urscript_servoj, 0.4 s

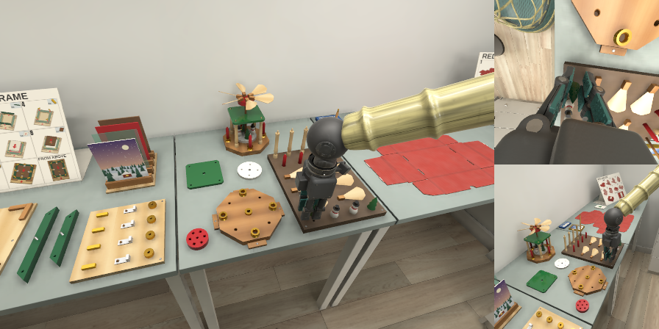R joints 129 33 49 127 -72 -59 -27, 559 -81 63, 0 0 -100, 97 25 0, 19. Torso joints 538. Camera 133 13 575, 74 13 -66, 17 -99 0
servoj([2.2535, 0.5724, 0.8633, 2.2250, -1.2524, -1.0302, -0.4654])
rq_move(212)
set_torso([0.538])

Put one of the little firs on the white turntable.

servoj([2.2098, 0.4371, 0.9459, 2.0042, -1.1313, -1.0870, -0.4597])
rq_move(217)
